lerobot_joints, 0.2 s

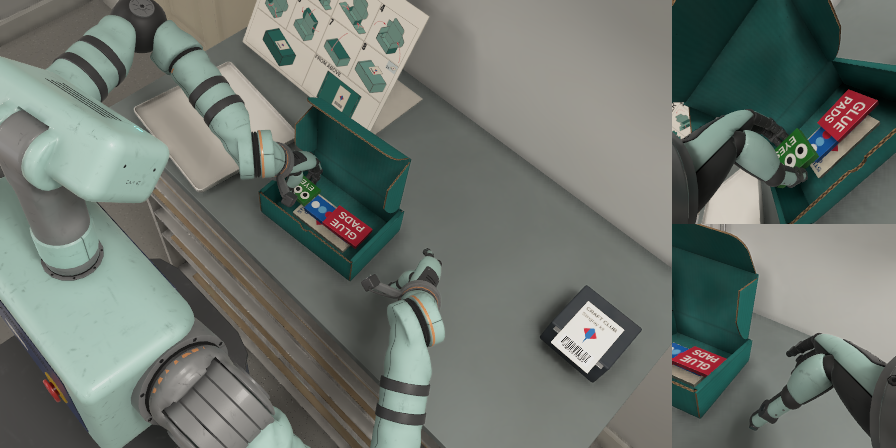R joints 14 42 -8 126 65 -75 65, 465 -198 125, 13 51 -85, 99 0 15, 61, tips 13 -10 103, 13 89 104, 5 37 62. L joints 90 45 -92 119 73 -95 135, 460 65 105, -1 1 -100, -100 -6 1, 41, tips 13 -11 105, 18 -65 105, 4 -66 105. Torso joints 250. Base. Camera -15 -462 1110, 39 36 -85, 72 -69 4
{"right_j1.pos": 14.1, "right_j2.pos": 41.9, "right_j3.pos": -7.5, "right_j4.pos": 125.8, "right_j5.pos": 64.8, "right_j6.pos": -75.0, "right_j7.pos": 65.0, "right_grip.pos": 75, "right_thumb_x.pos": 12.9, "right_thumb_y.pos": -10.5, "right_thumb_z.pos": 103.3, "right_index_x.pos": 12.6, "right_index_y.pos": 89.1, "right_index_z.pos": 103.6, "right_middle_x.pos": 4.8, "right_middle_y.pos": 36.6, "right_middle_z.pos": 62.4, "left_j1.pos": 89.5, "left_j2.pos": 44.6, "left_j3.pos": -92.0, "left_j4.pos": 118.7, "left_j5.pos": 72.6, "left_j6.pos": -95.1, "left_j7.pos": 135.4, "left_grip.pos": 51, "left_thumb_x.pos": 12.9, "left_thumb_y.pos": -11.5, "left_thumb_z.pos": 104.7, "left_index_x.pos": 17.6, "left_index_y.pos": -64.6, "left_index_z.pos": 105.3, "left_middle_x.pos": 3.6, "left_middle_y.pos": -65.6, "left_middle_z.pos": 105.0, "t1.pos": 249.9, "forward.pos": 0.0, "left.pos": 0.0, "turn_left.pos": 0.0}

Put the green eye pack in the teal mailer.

{"right_j1.pos": 14.1, "right_j2.pos": 41.9, "right_j3.pos": -7.5, "right_j4.pos": 125.8, "right_j5.pos": 64.9, "right_j6.pos": -74.9, "right_j7.pos": 65.0, "right_grip.pos": 76, "right_thumb_x.pos": 12.6, "right_thumb_y.pos": -9.7, "right_thumb_z.pos": 103.4, "right_index_x.pos": 12.7, "right_index_y.pos": 89.2, "right_index_z.pos": 103.6, "right_middle_x.pos": 4.8, "right_middle_y.pos": 36.6, "right_middle_z.pos": 62.4, "left_j1.pos": 87.5, "left_j2.pos": 40.7, "left_j3.pos": -91.9, "left_j4.pos": 110.7, "left_j5.pos": 70.0, "left_j6.pos": -92.7, "left_j7.pos": 133.4, "left_grip.pos": 32, "left_thumb_x.pos": 13.7, "left_thumb_y.pos": -22.4, "left_thumb_z.pos": 103.6, "left_index_x.pos": 17.2, "left_index_y.pos": -56.8, "left_index_z.pos": 104.3, "left_middle_x.pos": 3.7, "left_middle_y.pos": -61.8, "left_middle_z.pos": 104.2, "t1.pos": 249.9, "forward.pos": 0.0, "left.pos": 0.0, "turn_left.pos": 0.0}
